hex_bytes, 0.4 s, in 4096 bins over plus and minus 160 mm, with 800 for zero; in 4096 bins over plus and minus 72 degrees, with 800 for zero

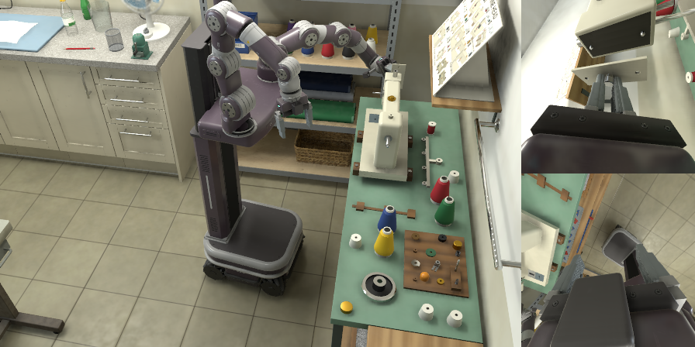R 74 1087 1425, 11 99 -8, -90 7 -43, 94. L 531 1194 1922, 28 -27 -92, 49 86 -10, 16. Base. Camera 1418, -3 67 74, 100 4 0

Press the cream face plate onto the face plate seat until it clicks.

8008008008008008000008E67F88727F87F2800FFF800800800
